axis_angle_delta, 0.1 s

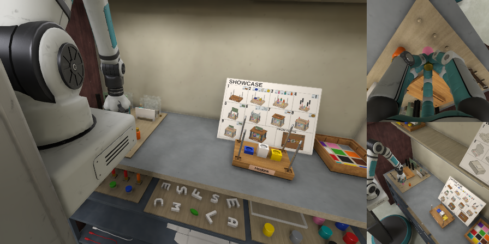R 437 133 105, 0 1 -100, 20 98 1, 12, tips 0 -12 147, 13 -4 146, 9 12 147, -9 13 147, -13 -4 147. Base. Camera -138 -282 486, 87 20 -46, 25 -97 6

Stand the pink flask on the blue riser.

position: 0.9 -6.4 0.8; rotation: -0.19 0.04 -0.98 0.7; gripper: 0.0; thumb: 0.0 1.4 -0.8; index: -1.6 0.6 -1.1; middle: -1.3 -1.5 -1.2; ring: 1.2 -1.6 -1.1; little: 2.0 0.7 -1.2
base: 0.0 0.0 0.0
